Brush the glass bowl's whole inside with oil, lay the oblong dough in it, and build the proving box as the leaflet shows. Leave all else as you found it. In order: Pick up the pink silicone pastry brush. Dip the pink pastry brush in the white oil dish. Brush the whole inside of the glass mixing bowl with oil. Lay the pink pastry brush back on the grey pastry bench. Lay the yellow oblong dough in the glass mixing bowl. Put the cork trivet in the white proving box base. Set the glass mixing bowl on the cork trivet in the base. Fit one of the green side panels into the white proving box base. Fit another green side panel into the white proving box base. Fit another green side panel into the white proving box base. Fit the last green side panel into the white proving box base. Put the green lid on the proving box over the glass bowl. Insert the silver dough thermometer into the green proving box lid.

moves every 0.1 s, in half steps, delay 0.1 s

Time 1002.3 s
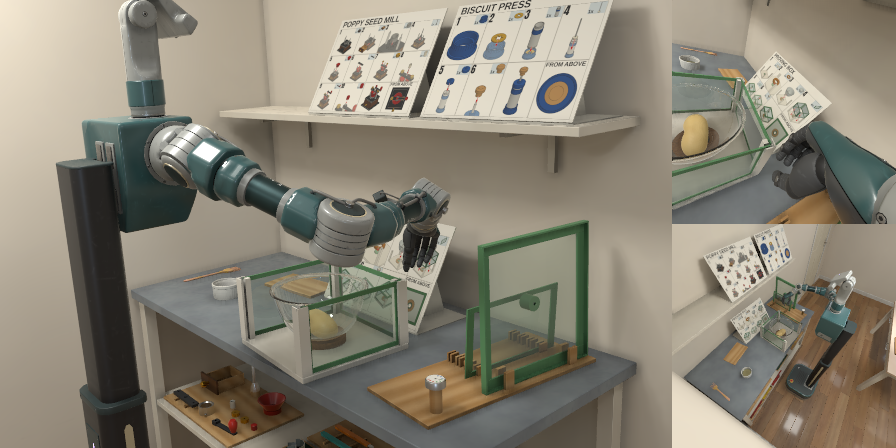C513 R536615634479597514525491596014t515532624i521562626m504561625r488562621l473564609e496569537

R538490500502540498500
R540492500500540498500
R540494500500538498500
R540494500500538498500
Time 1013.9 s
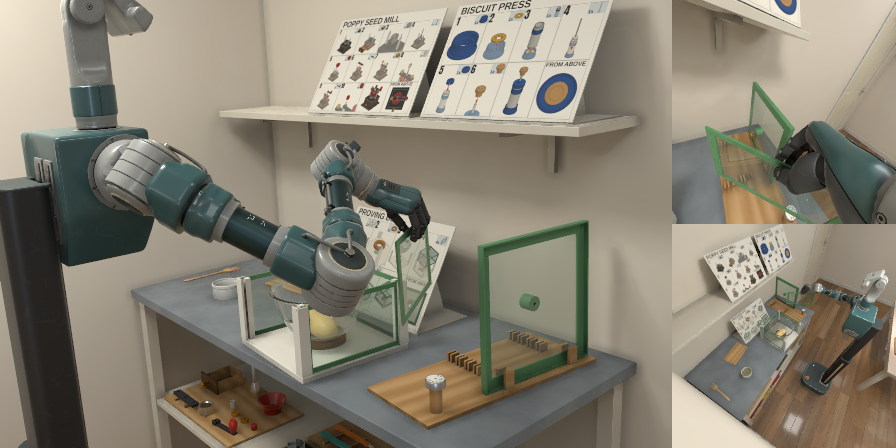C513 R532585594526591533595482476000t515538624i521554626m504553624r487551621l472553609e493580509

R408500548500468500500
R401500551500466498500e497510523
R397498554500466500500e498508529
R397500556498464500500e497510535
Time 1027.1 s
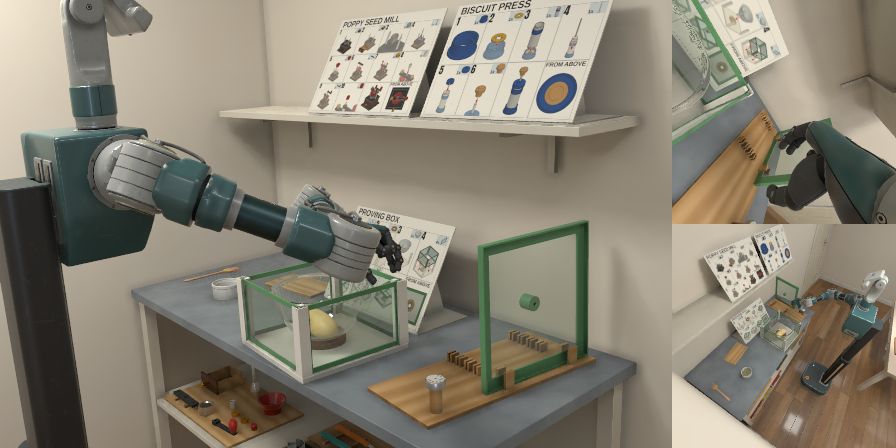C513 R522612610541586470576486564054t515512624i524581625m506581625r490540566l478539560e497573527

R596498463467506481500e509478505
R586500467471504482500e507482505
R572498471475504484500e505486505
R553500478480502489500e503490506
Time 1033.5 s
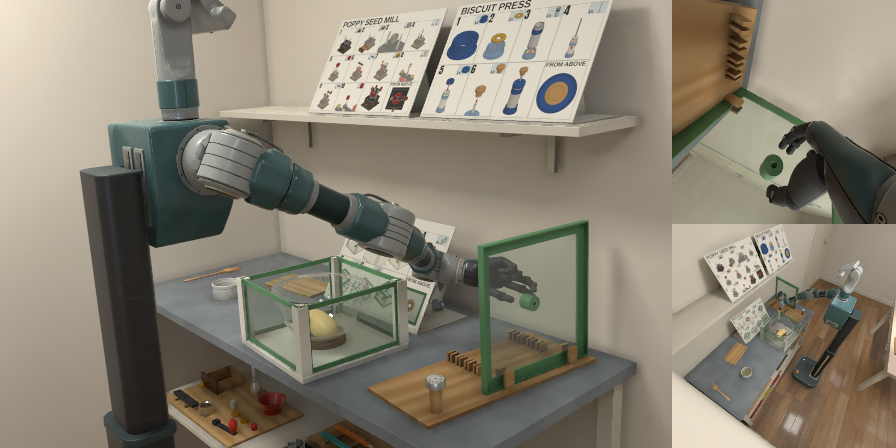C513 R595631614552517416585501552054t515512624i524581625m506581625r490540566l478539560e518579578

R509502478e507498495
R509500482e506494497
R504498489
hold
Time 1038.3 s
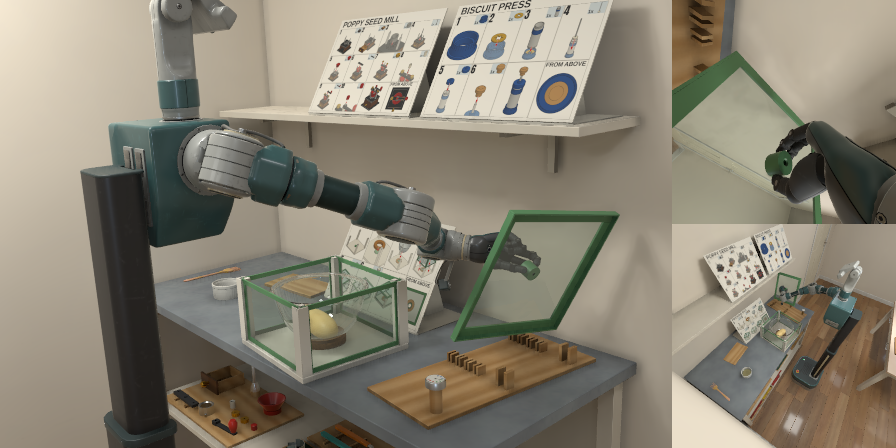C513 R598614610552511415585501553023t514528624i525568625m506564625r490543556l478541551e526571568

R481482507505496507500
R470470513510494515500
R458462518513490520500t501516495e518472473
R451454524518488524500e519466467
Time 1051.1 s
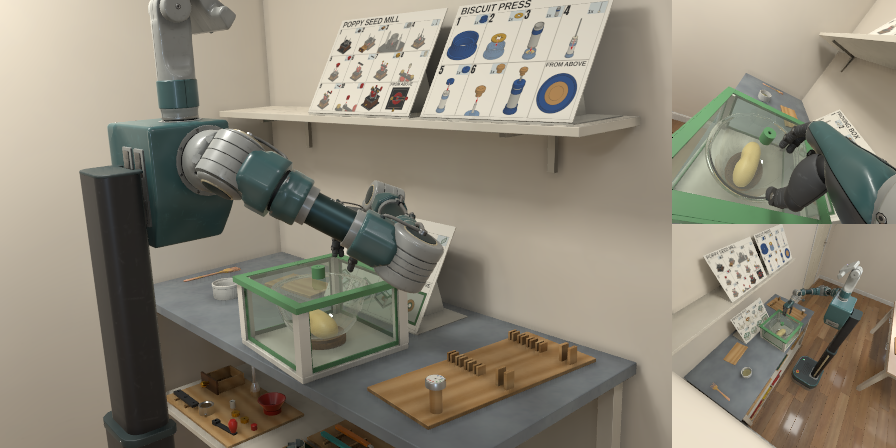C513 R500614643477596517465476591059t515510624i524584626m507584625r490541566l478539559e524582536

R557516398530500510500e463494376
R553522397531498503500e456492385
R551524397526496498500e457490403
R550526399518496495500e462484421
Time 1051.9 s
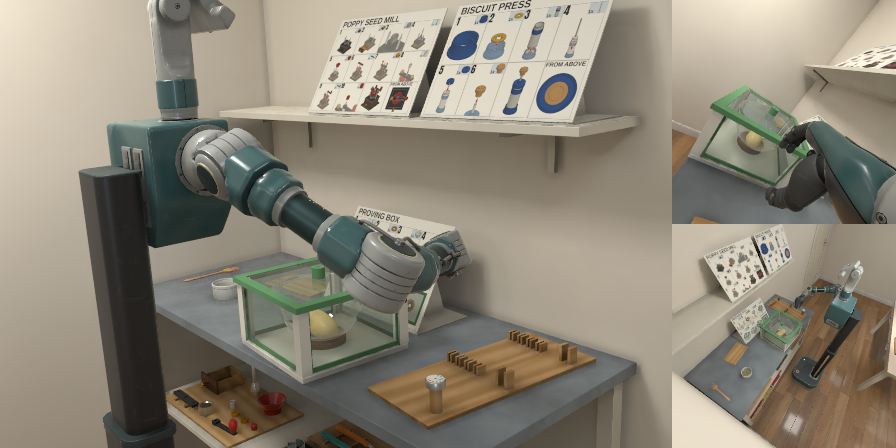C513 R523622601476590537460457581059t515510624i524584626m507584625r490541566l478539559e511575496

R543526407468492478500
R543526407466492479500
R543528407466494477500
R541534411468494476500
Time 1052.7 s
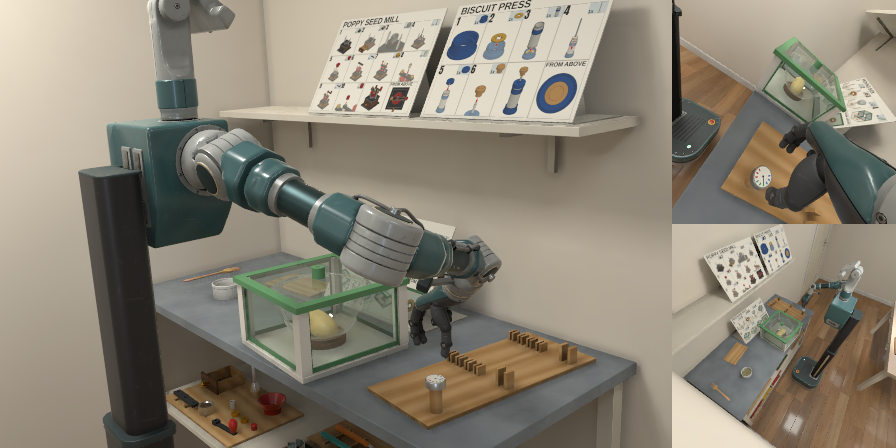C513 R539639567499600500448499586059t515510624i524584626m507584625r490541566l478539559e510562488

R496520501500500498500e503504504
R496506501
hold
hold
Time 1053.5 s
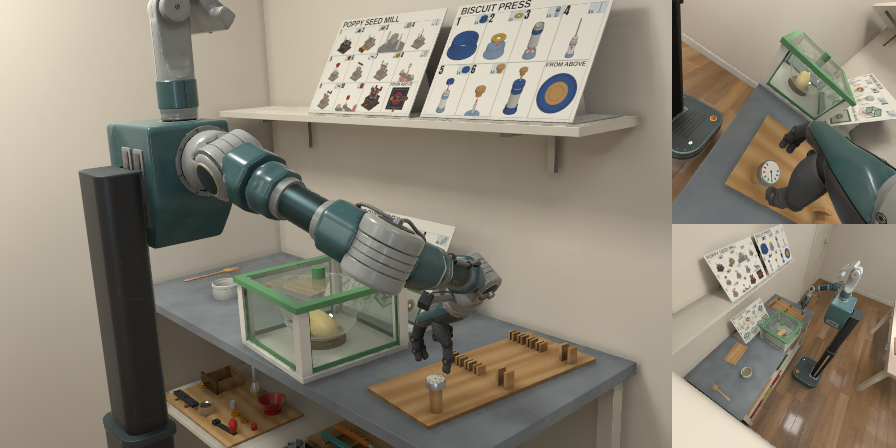C513 R540646567500600500448500586059t515510624i524584626m507584625r490541566l478539559e510566490

R501542504
R498536502
R498526500
R496520501
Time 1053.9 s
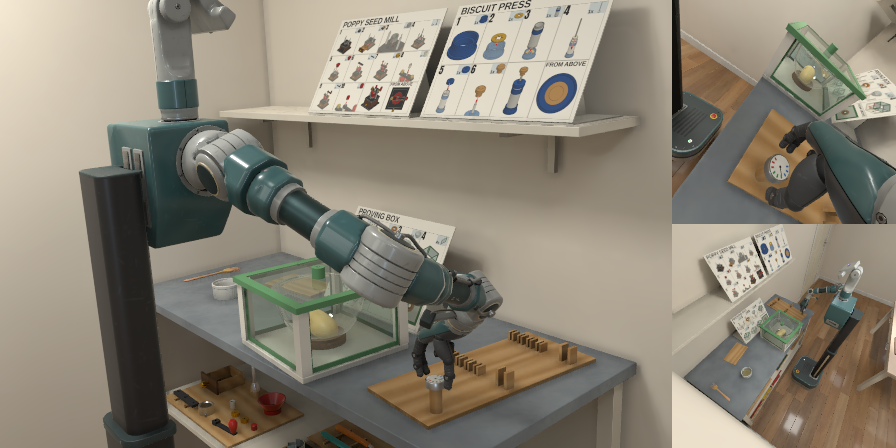C513 R540655568500600500448500585059t515510624i524584626m507584625r490541566l478539559e510571493

R498512500
hold
hold
hold
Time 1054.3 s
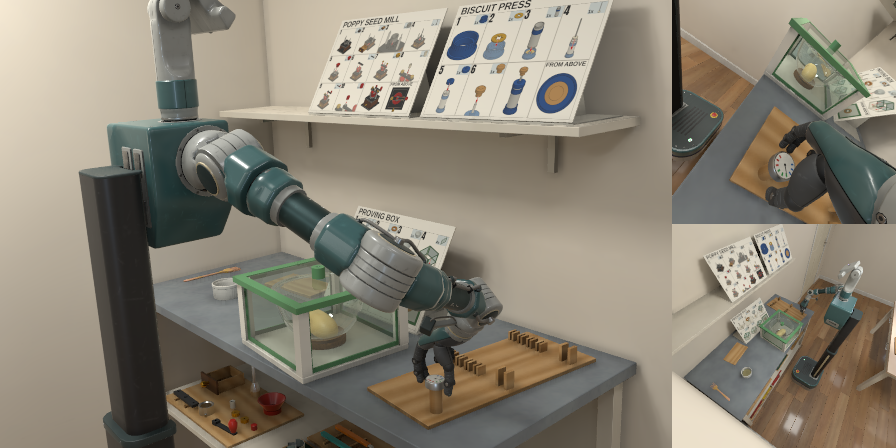C513 R540657568500600500448500585059t515510624i524584626m507584625r490541566l478539559e509573494

hold
hold
hold
R498496500
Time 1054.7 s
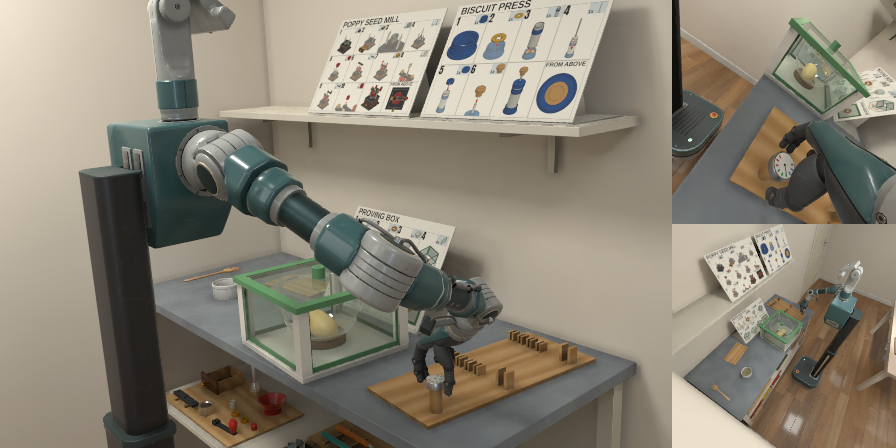C513 R540657568500600500448500586059t515510624i524584626m507584625r490541566l478539559e509573493

hold
hold
hold
Rt500506500i500496500m499495500
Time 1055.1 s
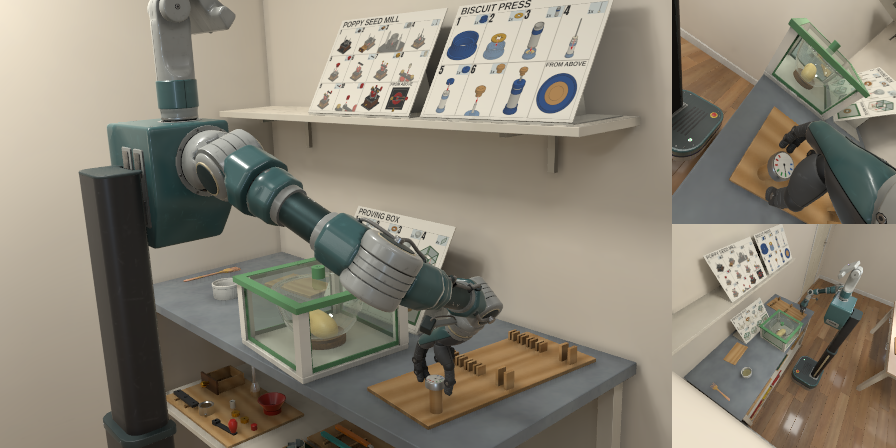C513 R540657568500600500448500586059t515510624i524584626m507584625r490541566l478539559e509573493

hold
Ri500496500m500495500
Rt500504500i500495500m500495500
Rt500504500i500495500m500495500
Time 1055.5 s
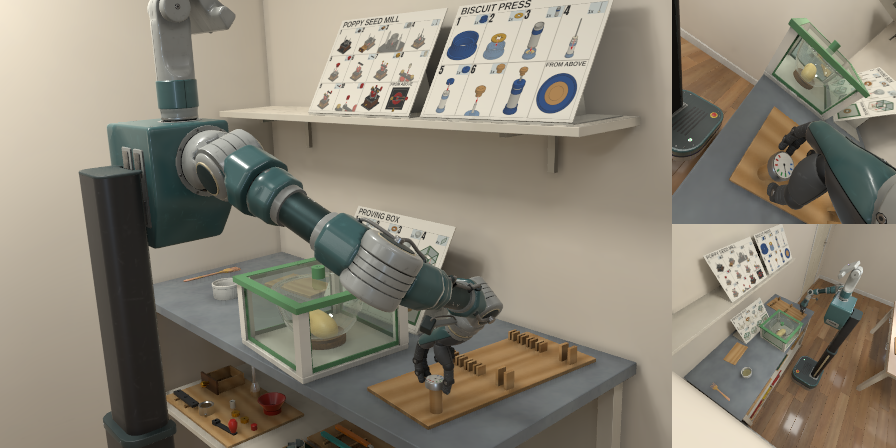C513 R540657568500600500448500586049t515515624i524580626m506578625r490541566l478539559e509573493

Rt500504500i500494500m500495500
Rt500504500i500494500m500495500
Rt500504500i500494500m500495500
Rt500499500i500494500m500501500
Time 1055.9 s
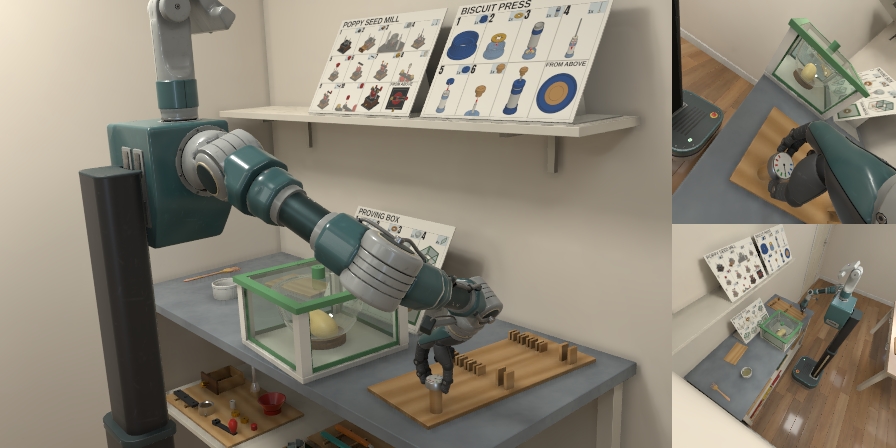C513 R540657568500600500448500586039t515519624i524572626m506572625r490541566l478539559e509573493

Rt500503499i500498499m500499499
Rt500509499i500497499m500497499r500500498l501500498
R498500500t501511498m500496499r500500497
Rt501507499m500497499l501500497
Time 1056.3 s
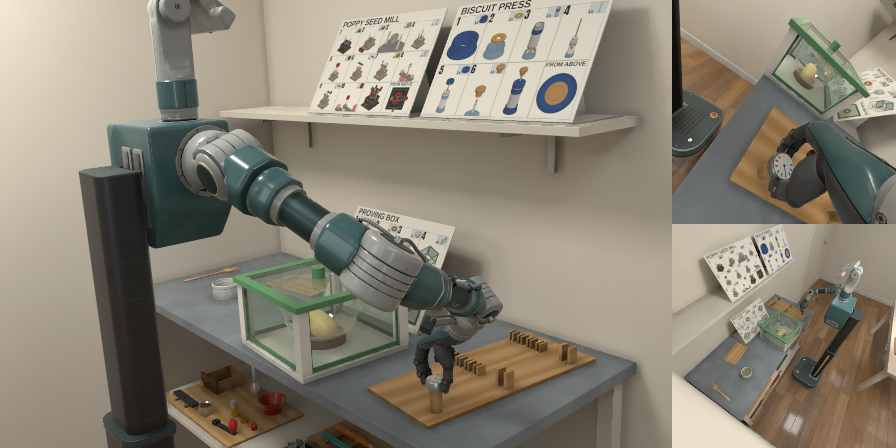C513 R540657568500600500448500586037t515520624i524571626m506572625r490541564l479540558e509573493

Rt501507499i499496499r500500497
Rr500500497l500500498
Rl500500498
Rm500497500r500500497l500500498
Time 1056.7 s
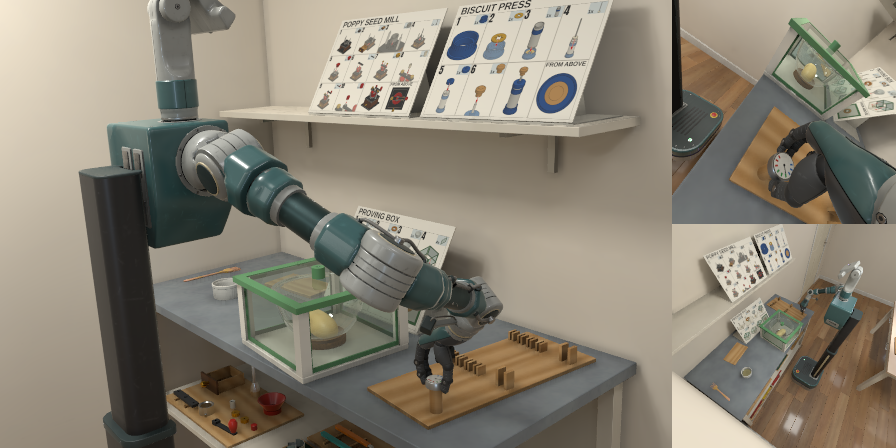C513 R540657568500600500448500585037t515520624i524571625m506572625r490540561l479540555e509573493

R496492501
R496478501r500501498l500501498
R498462500
R498450500
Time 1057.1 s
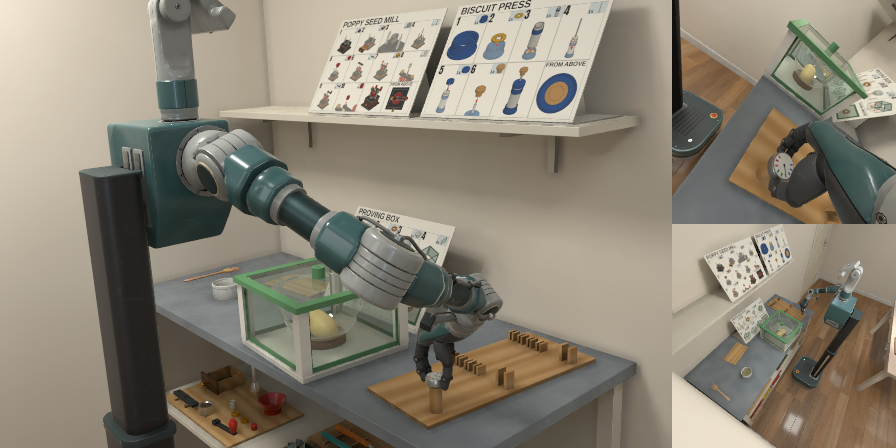C513 R540654568500600500448500585037t515520624i524571625m506572625r490541558l479540553e509572493

R496434501r499501499
R494418503
R487412522500490500500
R476424554498478500500
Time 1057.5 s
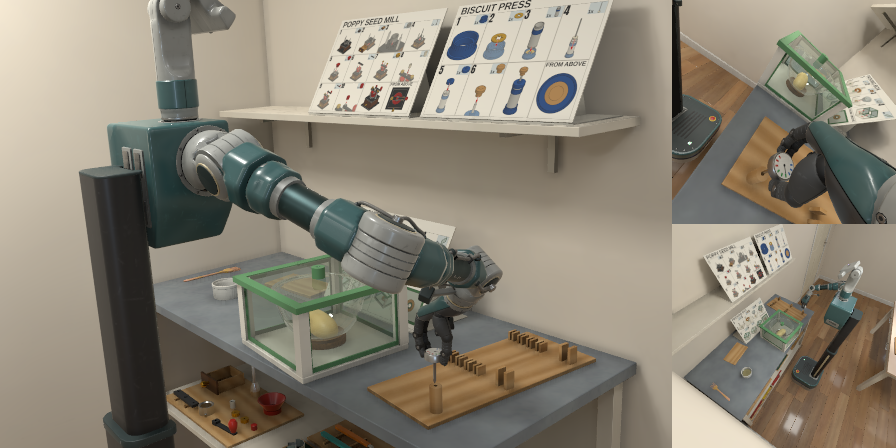C513 R540640568500600500448500585037t515520624i524571625m506572625r490542557l478541552e510565489

R466440582496468503500
R461448593496464503500e537540571
R458452595496466501500
R455454592498472500500
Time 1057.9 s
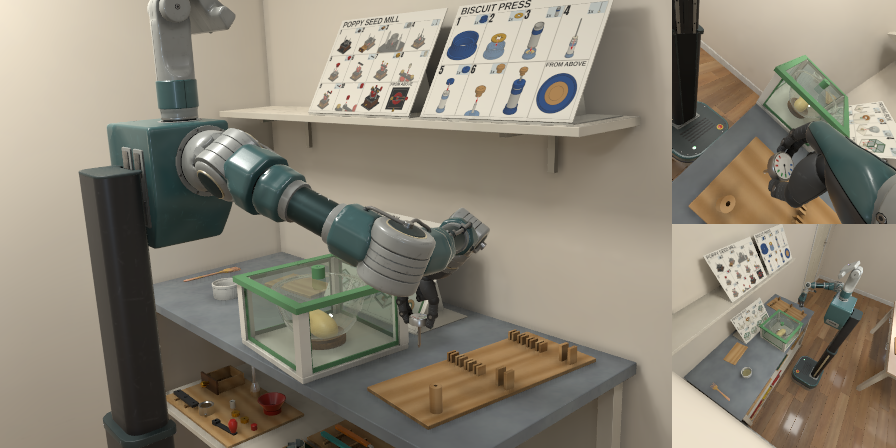C513 R534628585499600498430501571037t515520624i524571625m506572625r490542557l478541552e515569498

R451454590498478500500
R449454589498484500500
R447454589
R446454587500502500500
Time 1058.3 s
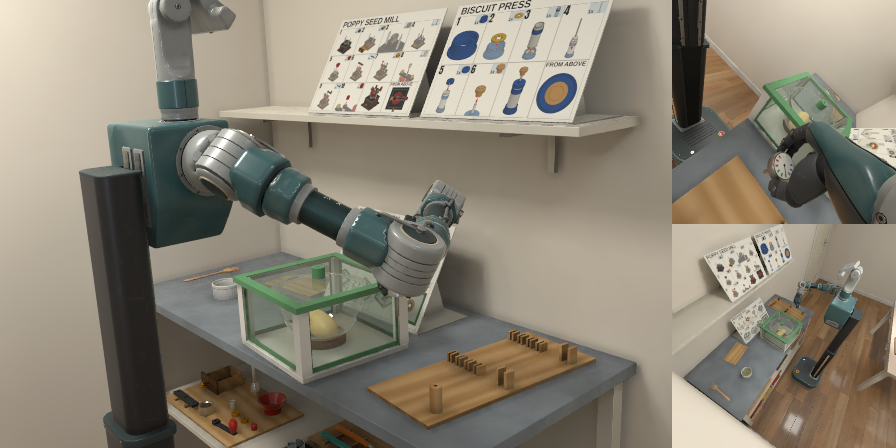C513 R524618604499600496420502561037t515520624i524571625m506572625r490542557l478541552e522576515

R444454585502508500500m500496499r500501499l500501499
R442456586502512500500
R438460586502514500500
R436464586502514500500
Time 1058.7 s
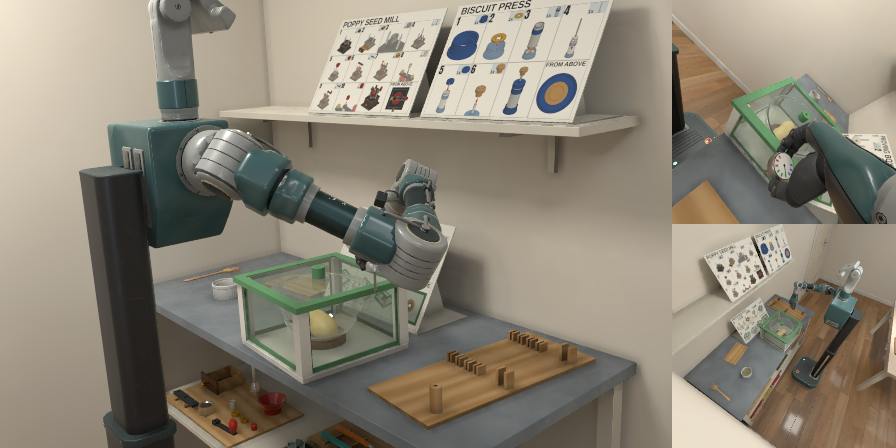C513 R513610622499600497424502565037t515520624i524571625m506571625r490543557l478542551e525578531

R434466587502514500500e505500576
R434470585502516500500
R432474585502518500500t501508499
R430478583504518499500t501509498i500495499m500495498
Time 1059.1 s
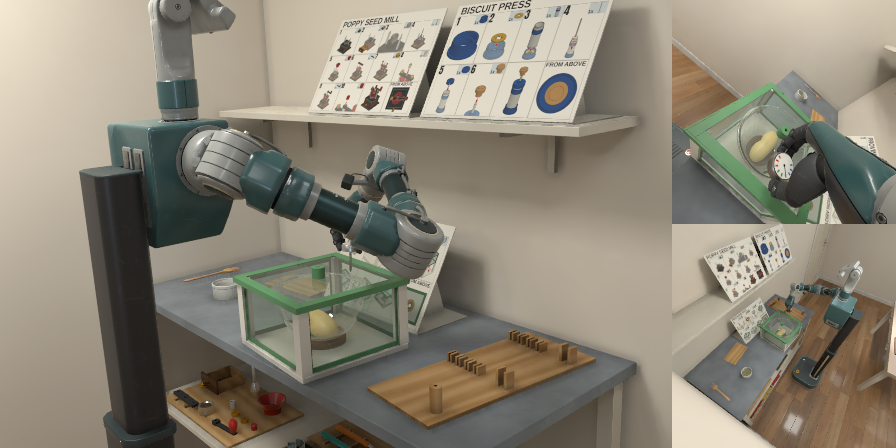C513 R501603640499600497432501573037t515520624i524571625m506571625r490543557l478542551e526579547

R430478583504518499500t501510498
R431478581504516499500
R440486572502514500500r500501499
R452502556502512500500
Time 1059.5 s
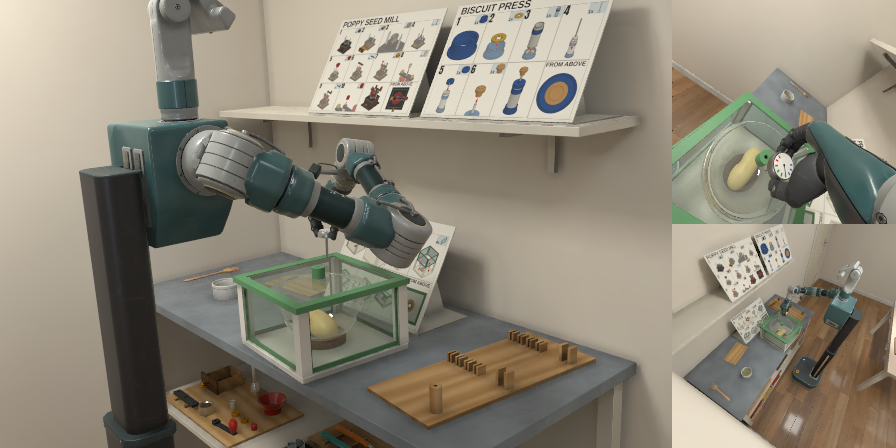C513 R487599657499600499441500581036t516520624i524571625m506571625r490543557l478542551e523579565

R469516535502508498500
R486526514
R494524503502502500500
hold
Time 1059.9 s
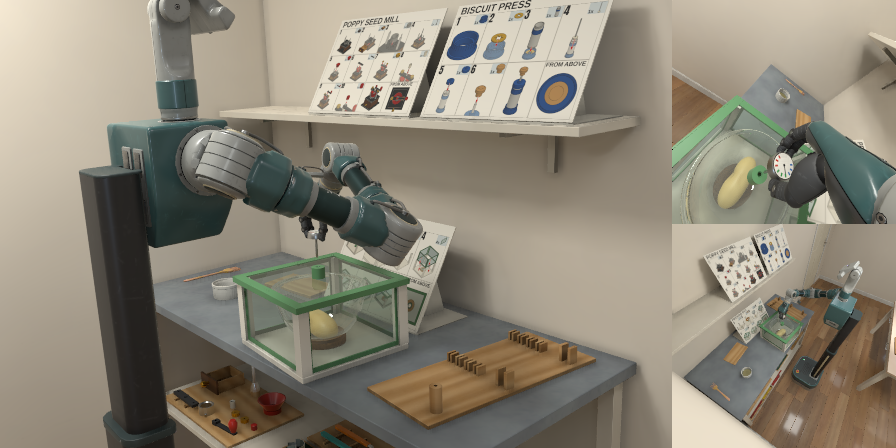C513 R482603664500600499445501584036t516520624i524571625m506571625r490543556l478542551e520580572

hold
hold
hold
hold
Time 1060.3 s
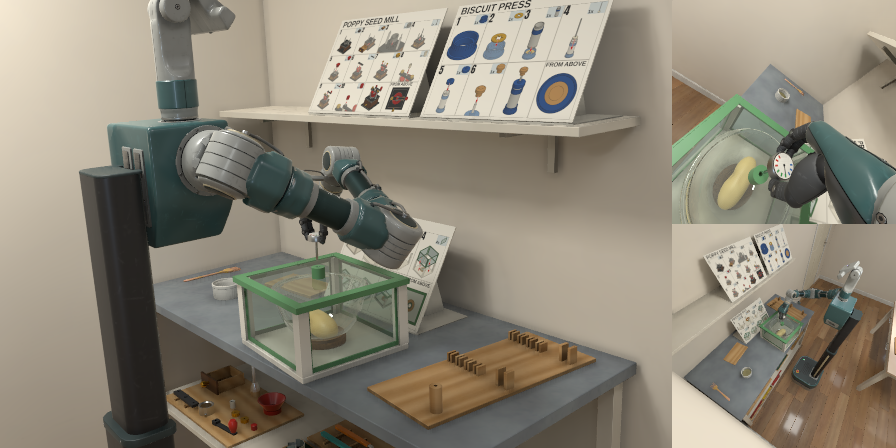C513 R482604664500600500446500584036t516520624i524571625m506571625r490543556l478542551e519581571

hold
R496502501
hold
hold
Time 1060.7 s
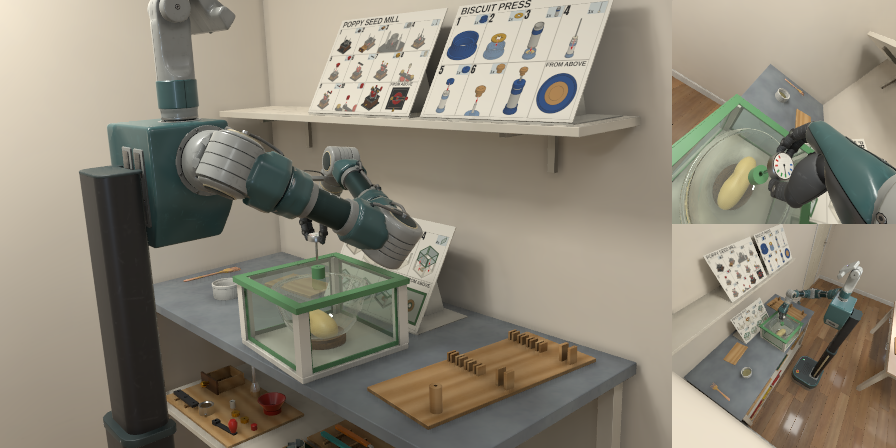C513 R482604664500600500446500584036t516520624i524571625m506571625r490543556l478542551e519581571

hold
R498506498502500498500
R497514496506500497500
R495522497
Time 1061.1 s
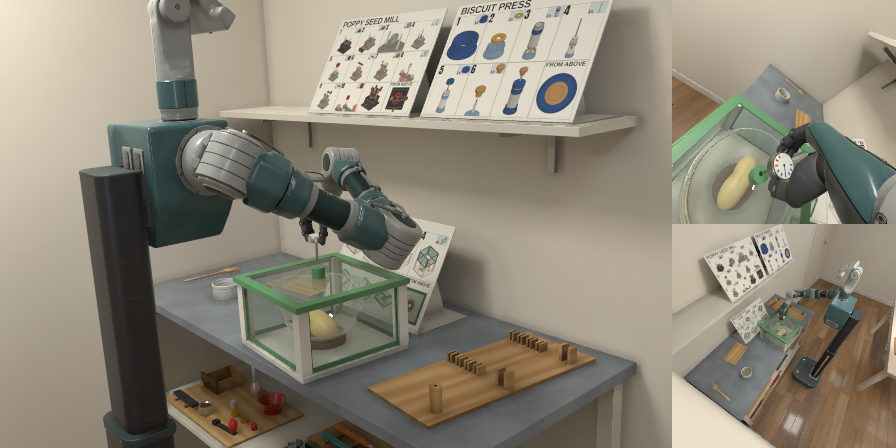C513 R482605664501600501446499584036t516520624i524571625m506571625r490543556l478542551e519582571

R496522499
R496524503
R498526502
R496532501
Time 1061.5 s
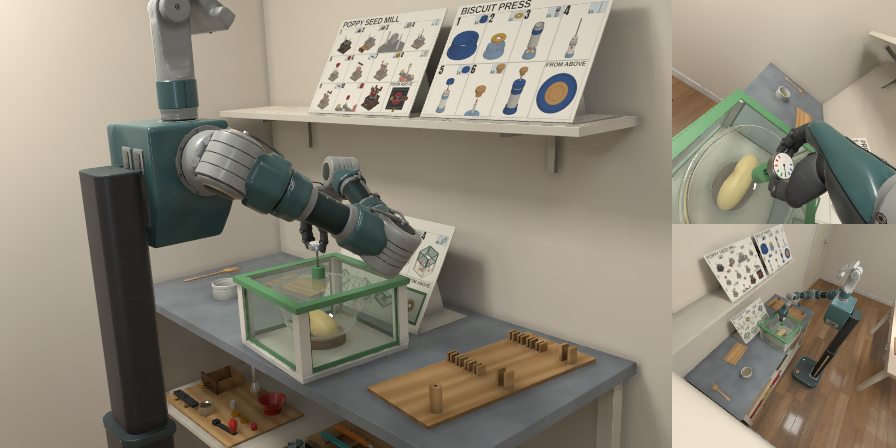C513 R482610663501600503446498584036t516520624i524571625m506571625r490543556l478542551e518584569

R496538499
R496536501
R498532500
R498524500
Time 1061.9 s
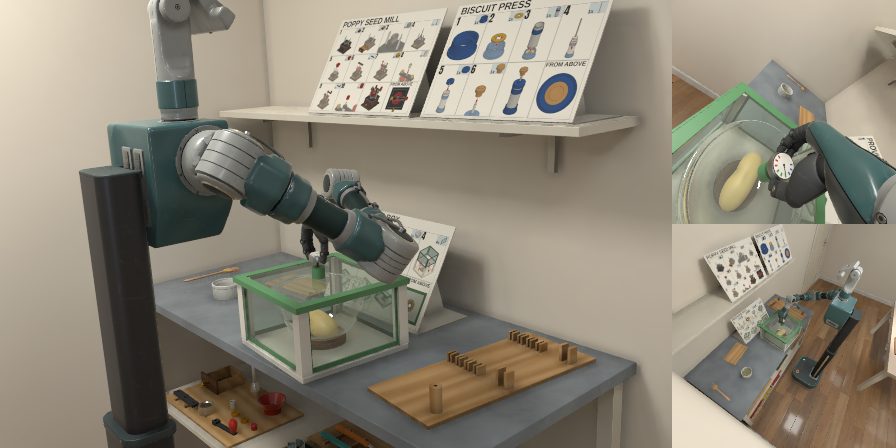C513 R482617664501600503445498584036t516520624i524571625m506571625r490543556l478542551e517587567

R496516499
R496506501
hold
hold
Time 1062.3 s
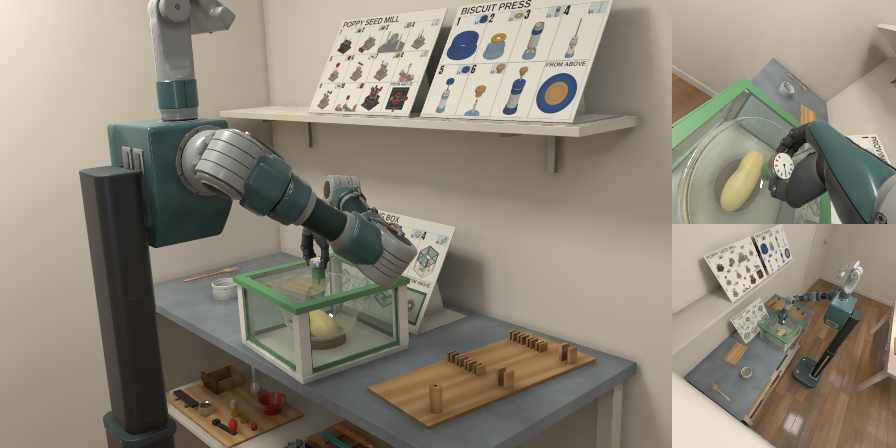C513 R482620664501600503446498584036t515520624i524571625m506571625r490543556l478542551e516589567

R496500499t501508499i499496499m500496499
Rt500503500i500499500m500499500
Rt500499500i500501500m500501500
Rt500499500i500501500m500501500
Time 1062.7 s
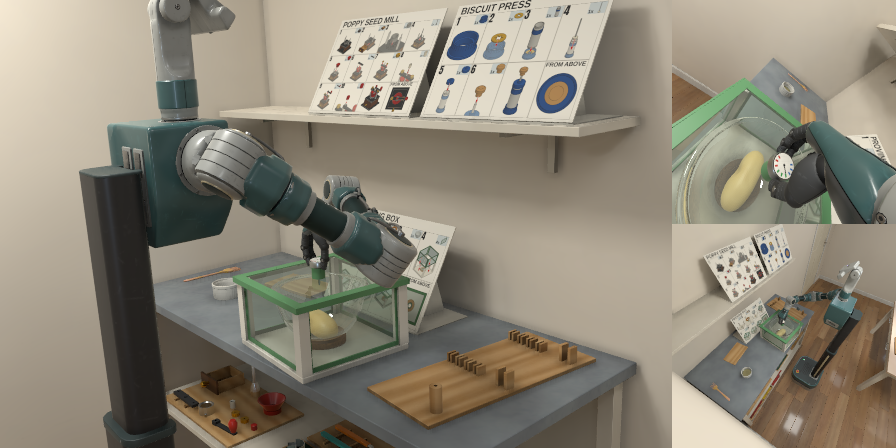C513 R482620663501600503446498584037t515519624i524572625m506572625r490543556l478542551e516589566

Rt500498500i500502500m500502500
Rt500498500i500503500m500502500
Rt500495500i500507500m500506500r500499501l500499501
Rt500491500i500510500m500510500r500500503l500500503
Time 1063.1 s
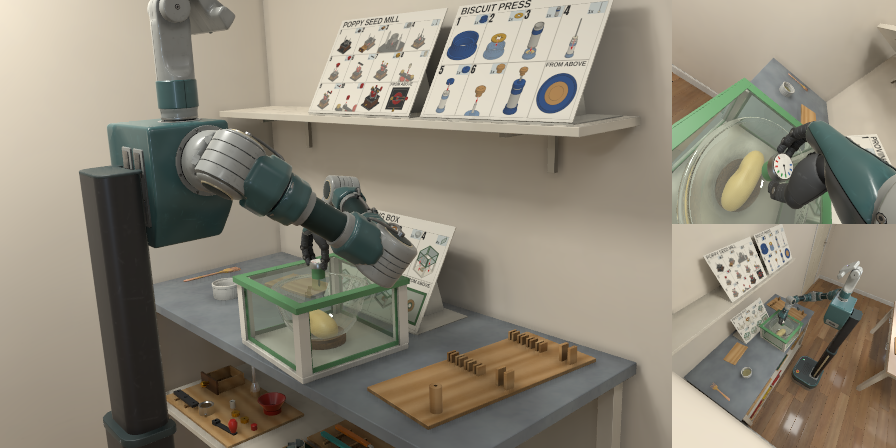C513 R482620663501600503446498584043t515517624i524575625m506575625r490543556l478542551e516589566

Rt500493500r500499504l501498505
Rr500497505l500499503
Rr500498505l501498503
Rr500499504l501499503
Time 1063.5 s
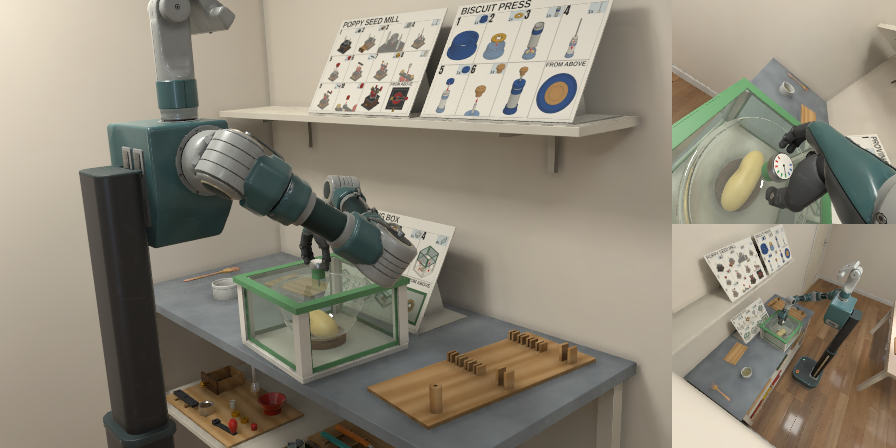C513 R482620663501600503446498584059t515510624i524583625m506584625r490541561l478540556e516589566

Rr500501503
Rr500500502l500500502
hold
hold
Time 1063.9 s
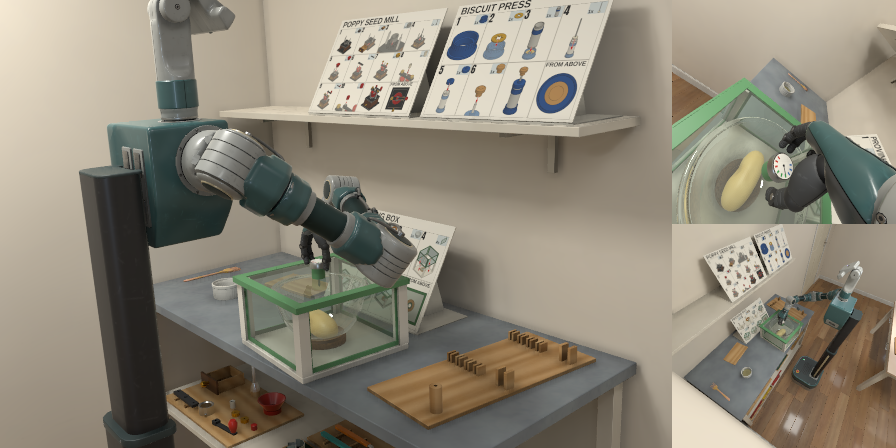C513 R482620663501600503446498584060t515509624i524584625m506584625r490541565l479539559e516589566

R498486500r500500501
R496468501
R493444497
R487428492
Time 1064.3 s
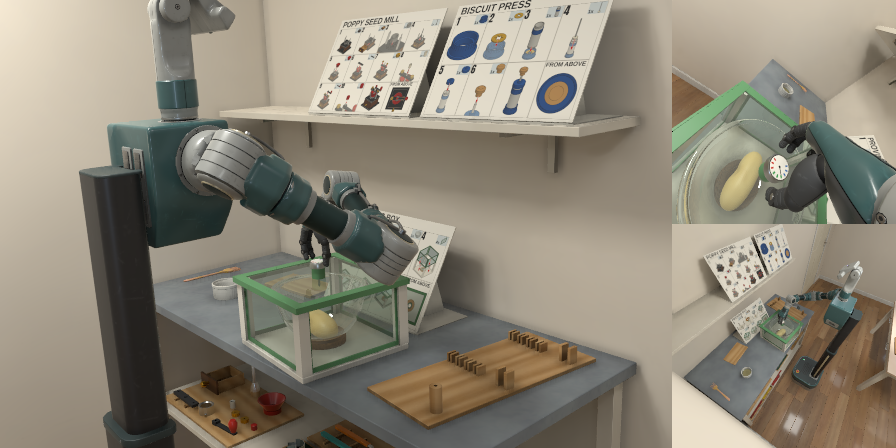C513 R482616663501600503445498584060t515509624i524584625m506584625r490540566l478539559e517588567

R468422476
R450424463
R445434458
R450446463
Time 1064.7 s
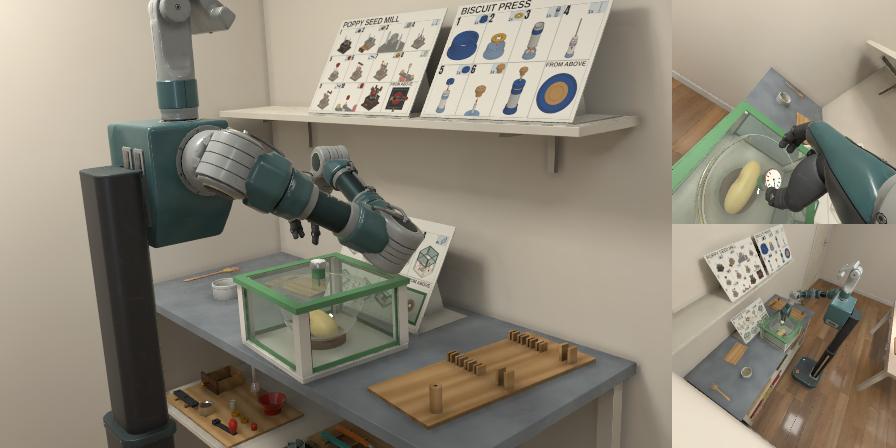C513 R475600658501600503446498584060t515509624i524584625m506584625r490540566l478539559e519583569

R462462473
R473474484
R485488492
R491496497
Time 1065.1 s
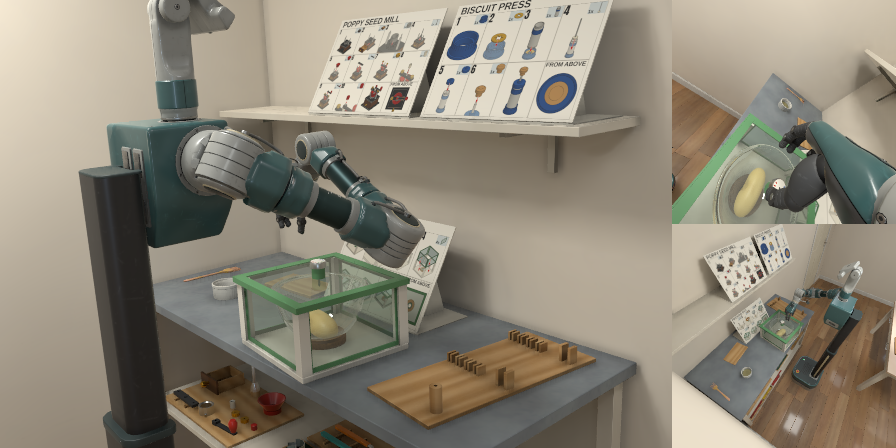C513 R468593653501600503446498584060t515509624i524584625m506584625r490540566l478539559e520580570

hold
hold
hold
hold
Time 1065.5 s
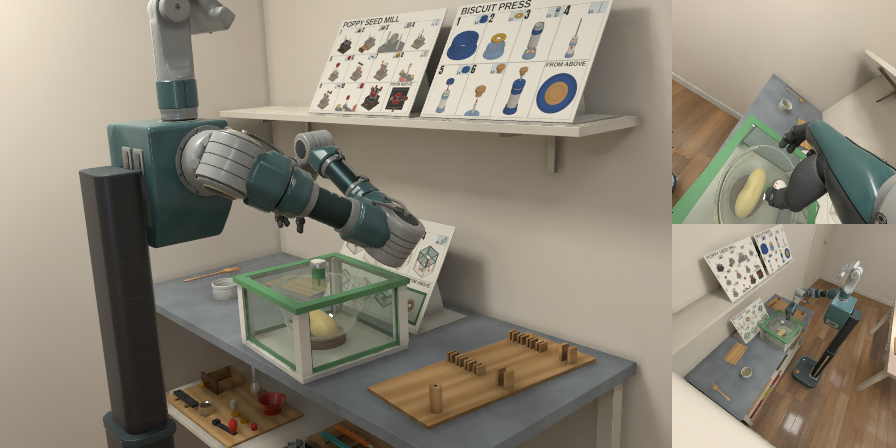C513 R468593653501600503446498584060t515509624i524584625m506584625r490540566l478539559e520580570

hold
hold
hold
hold
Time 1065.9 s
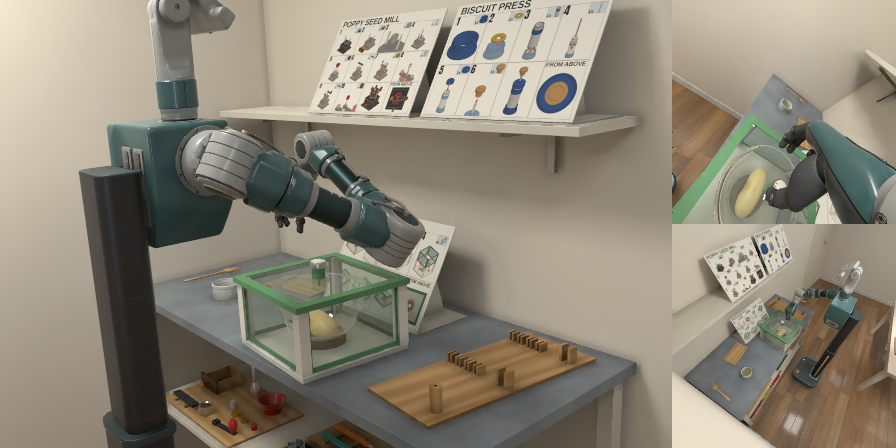C513 R468593653501600503446498584060t515509624i524584625m506584625r490540566l478539559e520580570

hold
hold
hold
hold
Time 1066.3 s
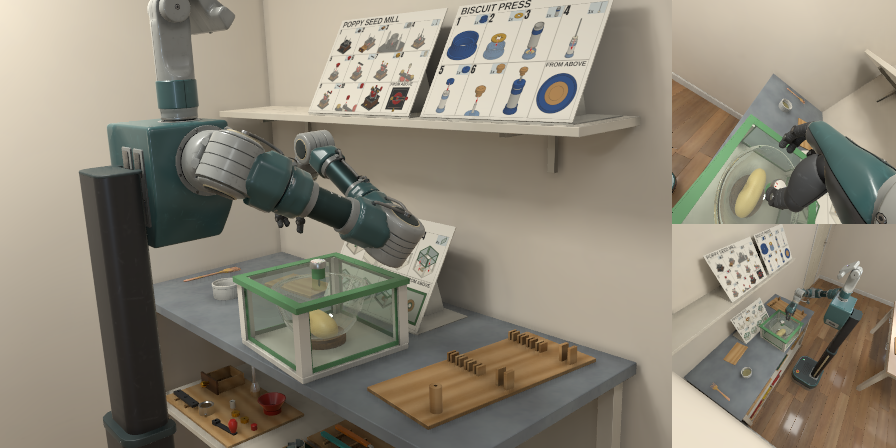C513 R468593653501600503446498584060t515509624i524584625m506584625r490540566l478539559e520580570

hold
hold
hold
hold
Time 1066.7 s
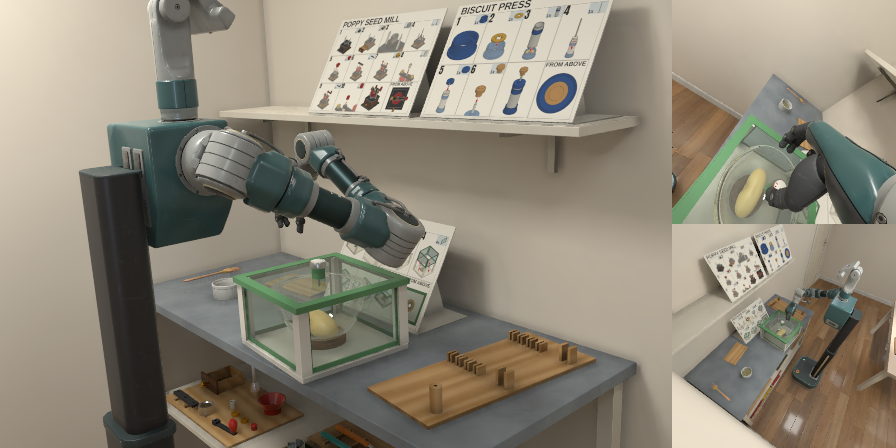C513 R468593653501600503446498584060t515509624i524584625m506584625r490540566l478539559e520580570

done
